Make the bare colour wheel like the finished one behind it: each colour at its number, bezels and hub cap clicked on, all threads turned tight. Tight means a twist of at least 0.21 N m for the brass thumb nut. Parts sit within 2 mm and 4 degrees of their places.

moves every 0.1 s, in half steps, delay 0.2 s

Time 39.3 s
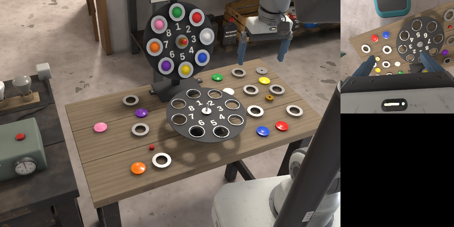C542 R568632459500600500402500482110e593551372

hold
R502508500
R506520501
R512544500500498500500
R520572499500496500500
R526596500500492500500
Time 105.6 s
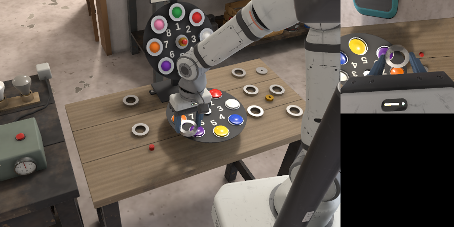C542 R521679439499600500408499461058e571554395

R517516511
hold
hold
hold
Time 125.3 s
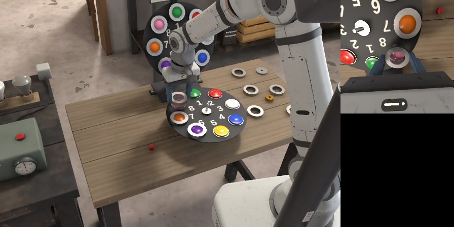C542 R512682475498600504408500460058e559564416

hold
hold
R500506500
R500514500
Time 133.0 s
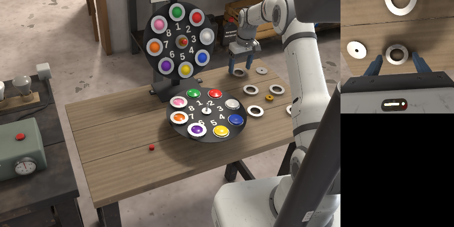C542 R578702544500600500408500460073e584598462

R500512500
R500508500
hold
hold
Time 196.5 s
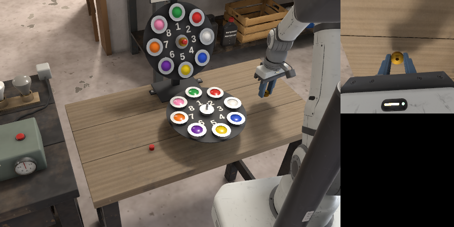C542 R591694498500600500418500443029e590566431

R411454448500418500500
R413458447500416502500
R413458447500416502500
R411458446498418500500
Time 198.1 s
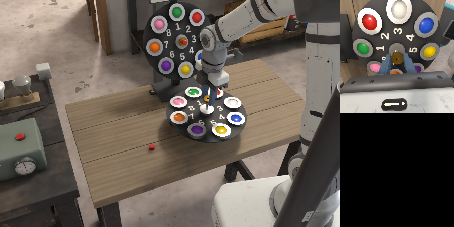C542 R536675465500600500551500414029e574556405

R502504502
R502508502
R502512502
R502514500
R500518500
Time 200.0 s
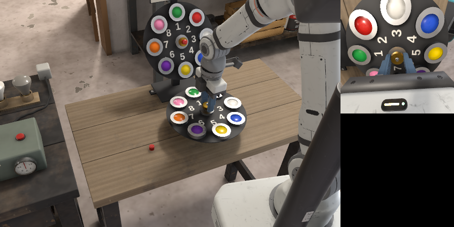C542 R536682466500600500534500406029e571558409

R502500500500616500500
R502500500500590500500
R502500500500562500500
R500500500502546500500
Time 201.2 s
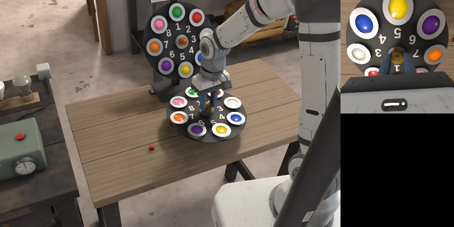C542 R536682465500600500404500471029e571558409

R500500500500620500500
R500500500500620500500
R500500500500620500500
R500500500500620500500
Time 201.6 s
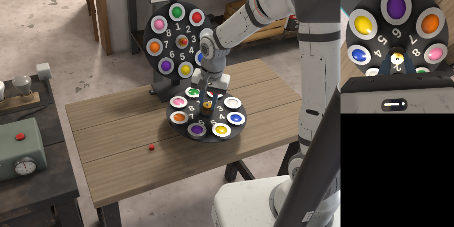C542 R536682465500600500414500550029e571558409

R500500500500622500500
R500500502500622500500
R500500502500616500500
R500500502500590500500
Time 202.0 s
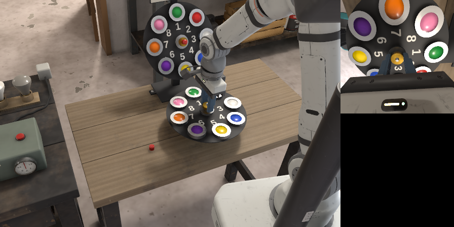C542 R536682465500600500479500598029e571558409

R500500500500560500500
R500500500500544500500
R500500500500540500500
R500500500500540500500
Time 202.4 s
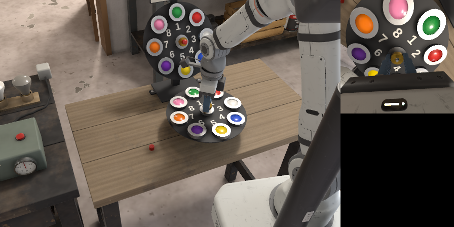C542 R536682466500600500534500594029e571558409

R502500500500540500500
R502500502500544500500
R502500502500544500500
R502500502500530500500
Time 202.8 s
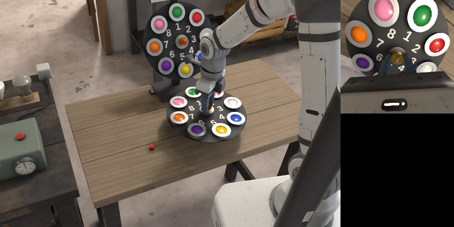C542 R536682466500600500559500581029e571558409

hold
hold
hold
R500500500
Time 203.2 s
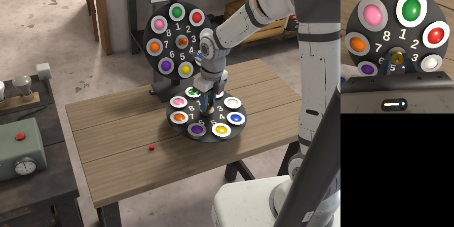C542 R536682466500600500572500569029e571558409

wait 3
R500500500500500500510
R500500500500500500508
hold
hold
R500500500500492500500
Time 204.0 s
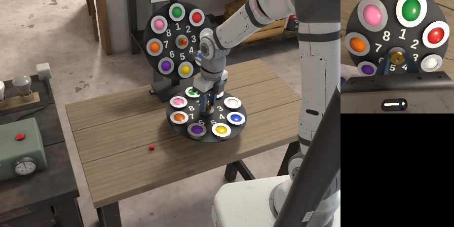C542 R536682466500600500572500569039e571558409

R500500500500474500500
R502500500500446500500
R502500500500414500500
R500500500500390500500
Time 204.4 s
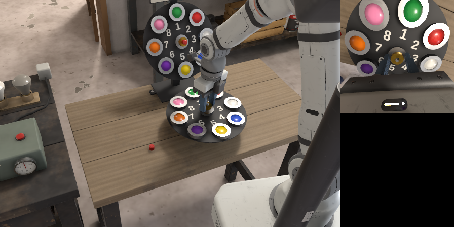C542 R536682466500600500564500577037e571558409

R500500500500380500500
R500498500500376500500
R500498500500376500500
R500500500500376500500
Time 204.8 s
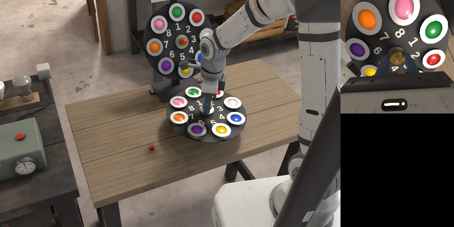C542 R536682466500600500495500600037e571558409

R500500500500376500500
R500500500500376500500
R500500498500376500500
R500500498500378500500
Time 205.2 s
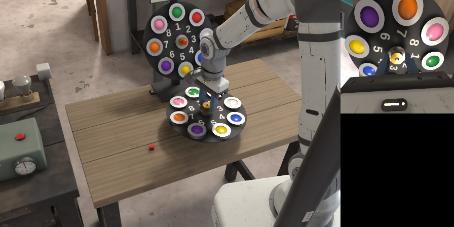C542 R536682466500600500421500562037e571558409

R500500500500378500500
R500498500500376500500
R500500500500376500500
R500500500500376500500
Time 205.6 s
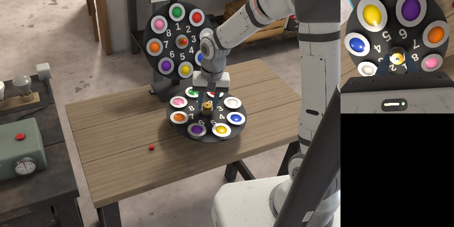C542 R536682466500600500402500483037e571558409

R500500500500376500500
R500500500500376500500
R500500500500376500500
R500500500500376500500
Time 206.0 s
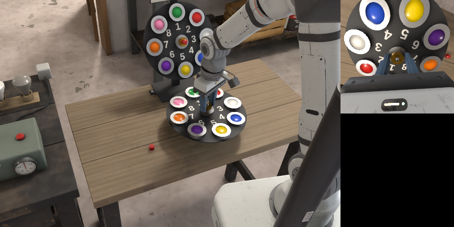C542 R536682466500600500449499414037e571558409

R500498500502376500500
R500498500502376500500
R502500500500378500500
R500500500500378498500
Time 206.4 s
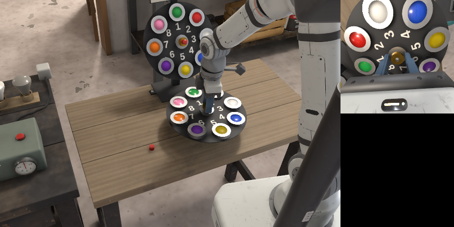C542 R536682466500600500531500405037e571558409

R500500500500376500500
R500498500500376500500
R502500500500376500500
R500500500500388500500
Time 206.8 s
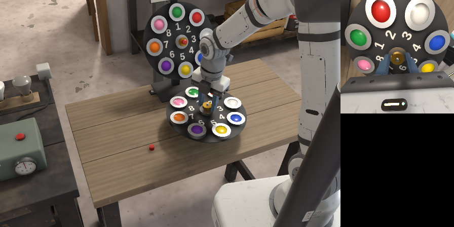C542 R536682466500600500592500460037e571558409

R500500498500412500500
R500500500500442500484
R500500500500470500500
hold
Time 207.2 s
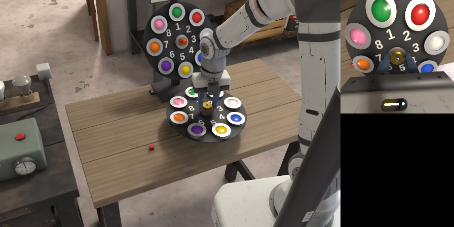C542 R536682466500600500596500528037e571558409

hold
hold
hold
R502500500500500500493
hold
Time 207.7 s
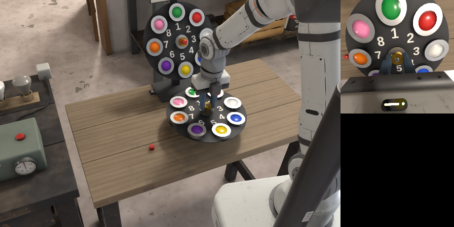C542 R536682466500600500593500536027e571558409

hold
R502500500500522500500
R502500500500546500500
R502500500500580500500
R502500500500606500500
R500500500500622500500
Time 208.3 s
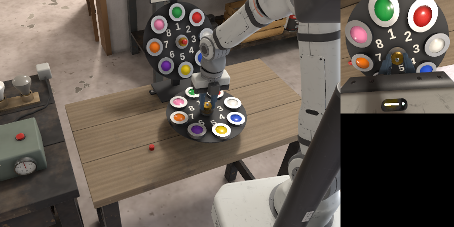C542 R536682466500600500600500509027e571558409

R500500500500624500500
R500500500500624500500
R500500500500624500500
R500500500500624500500
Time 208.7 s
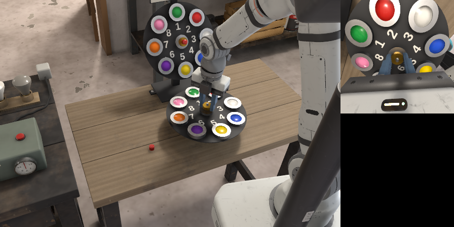C542 R536682466500600500573500432027e571558409

R500500500500624500500
R500500500500624500500
R500500500500624500500
R500500500500624500500
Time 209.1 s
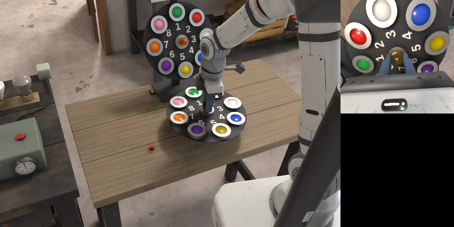C542 R536682465500600500497500400027e571558409

R500500500500624500500
R500500500500624500500
R500500502500624500500
R500500502500624500500
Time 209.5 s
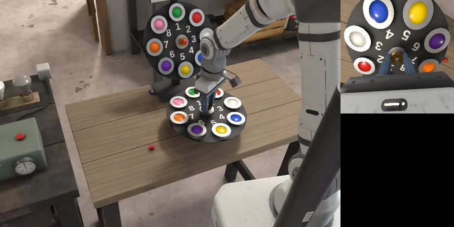C542 R536682465500600500423500436027e571558409

R500500502500624500500
R500500502500624500500
R502500502500624500500
R502500502500624500500
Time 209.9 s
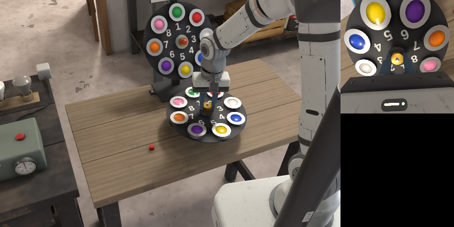C542 R536683465500600500401500516027e571558409

R502500502500624500500
R502500502500624500500
R502500500500624500500
R502500500500624500500
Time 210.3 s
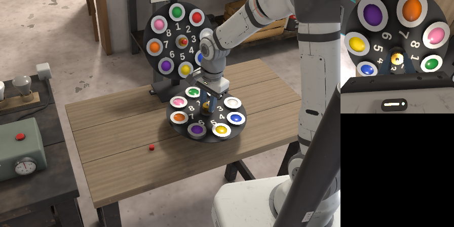C542 R536683465500600500447500585027e571558409

R502500500500624500500
R502500500500624500500
R502500500500618500500
R502500500500596500500
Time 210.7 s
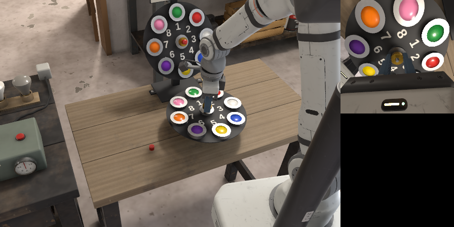C542 R536683466500600500529500596027e571558409

R502500500500570500500
R502500500500538500500
hold
hold
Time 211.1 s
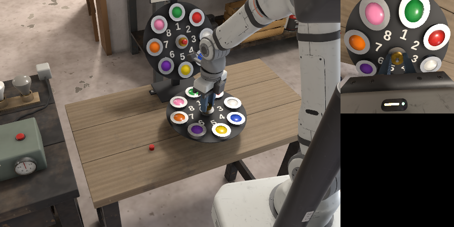C542 R536683466500600500572500569027e571558409

hold
R502500500500500500510
hold
hold
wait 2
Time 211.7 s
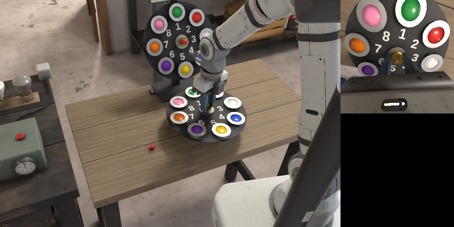C542 R536683466500600500573500568035e571558409

hold
R500498500500488500500
R500498500500468500500
R500500500500438500500
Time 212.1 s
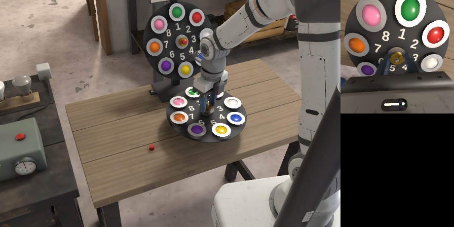C542 R536683466500600500572500570037e571558409

R500500500500408500500
R500500500500386500500
R500500500500378500500
R500500500500376500500
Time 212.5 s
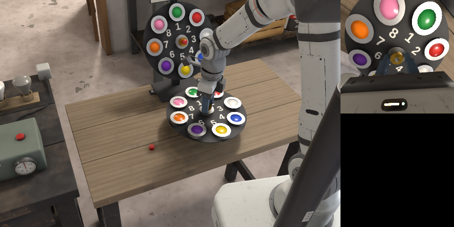C542 R536683466500600500523500597037e571558409

R500500500500376500500
R500498500500376500500
R500500498500376500500
R500500500500376500500
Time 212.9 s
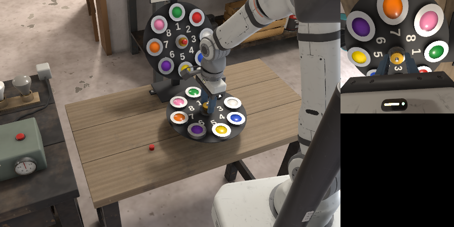C542 R536683466500600500442500581037e571558409

R500500500500376500500
R500498500500376500500
R500500498500376500500
R500500500500376500500
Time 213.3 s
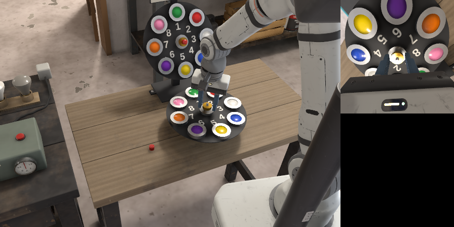C542 R536683466500600500400500510037e571558409

R500500500500376498500
R500500500500376498500
R500500500500376500500
R500500500500376500500
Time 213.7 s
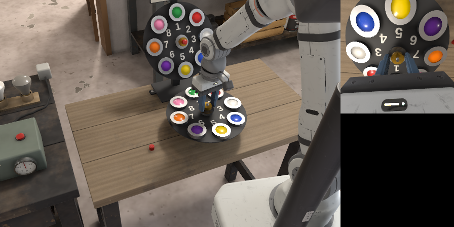C542 R536683466500600500427500431037e571558409

R500500500500376500500
R500498500500376500500
R500498500500376500500
R500500500500376500500
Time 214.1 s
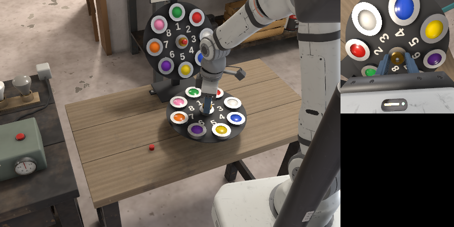C542 R536683466500600500504500400037e571558409

R500500498500376500500
R500500500500376500500
R500500500500376500500
R500500500500376500500
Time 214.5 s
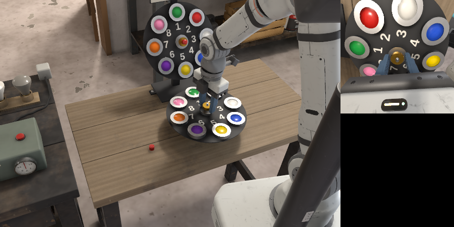C542 R536683466500600500578500437037e571558409

R500500500500376500500
R500498500502392500500
R500500500502416500500
R500500500500448500484
